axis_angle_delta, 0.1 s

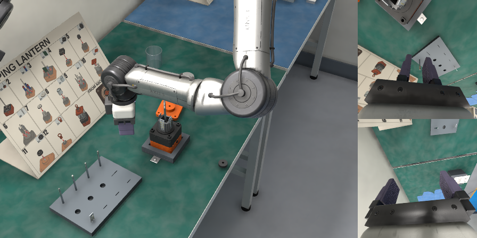R 576 -150 359, 0 0 -100, 0 100 0, 94. L 285 34 144, 0 0 -100, 86 52 0, 28. Base. Camera 1008 584 1046, -63 -34 -70, -47 88 -1

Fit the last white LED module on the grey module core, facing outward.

right position: 0.0 0.0 0.0
left position: 4.1 0.5 -1.2; rotation: 0.00 0.00 1.00 25.3
base: 0.0 0.0 0.0
